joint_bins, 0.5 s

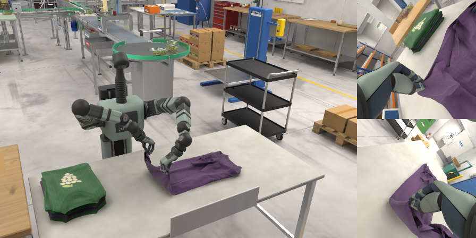R joints 132 21 62 123 24 -15 -65, 350 43 948, 0 -4 -100, 5 100 -4, 0, tips 12 35 104, 18 43 106, 2 41 105, -10 38 102. L joints 117 16 47 66 17 -57 -97, 573 47 947, 0 -3 -100, 7 100 -3, 0, tips 13 -30 106, 18 -42 105, 3 -43 107, -10 -38 102. Torso joints 656. Base. Camera 1827 -592 1925, -79 44 -43, 48 88 2

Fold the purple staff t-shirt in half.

128 127 128 127 128 128 128 0 128 128 128 128 128 128 128 128 128 128 128 128 127 130 128 129 127 129 127 0 128 128 128 128 128 128 128 128 128 128 128 128 128 130 166 128
